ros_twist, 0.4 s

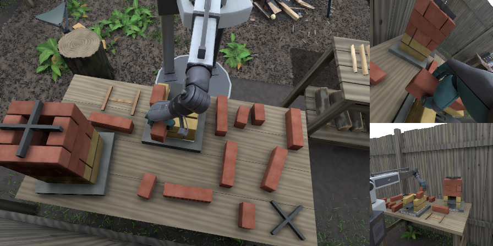R 666 -323 252, 0 0 -100, -40 -92 0, 45, tips 16 17 122, 21 77 123, 3 77 123, -13 76 120, -28 76 107. Base. Camera 1018 -331 990, -42 12 -90, 19 98 4

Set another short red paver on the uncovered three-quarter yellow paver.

twist: {linear: {x: -0.124, y: 0.189, z: 0.006}, angular: {x: 0.01, y: 0.00, z: 0.08}}
gripper: {position: 0.030}
thumb: {thumb_x: 0.000, thumb_y: 0.000, thumb_z: 0.000}
index: {index_x: 0.000, index_y: 0.000, index_z: 0.000}
middle: {middle_x: 0.000, middle_y: 0.000, middle_z: 0.000}
ring: {ring_x: 0.000, ring_y: 0.000, ring_z: 0.000}
little: {little_x: 0.000, little_y: 0.000, little_z: 0.000}
cmd_vel: {linear: {x: 0.000, y: 0.000}, angular: {z: 0.000}}
